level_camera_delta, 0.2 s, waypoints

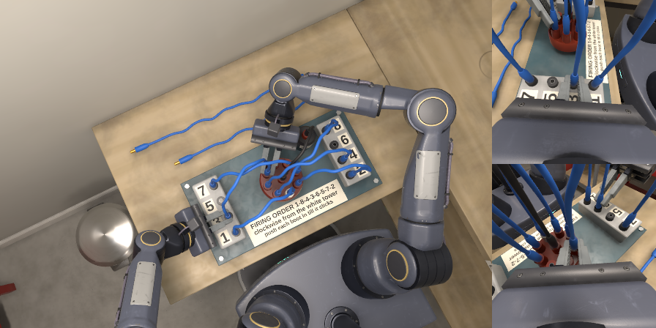R 55 1039 155, -16 60 -79, -98 0 20, 14. L -54 1056 33, 71 62 34, 44 0 -90, 14. Base. Camera 1138, 0 99 16, 100 0 0

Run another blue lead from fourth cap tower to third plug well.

R500499501500500500515 L499499501500500500515 B500500500
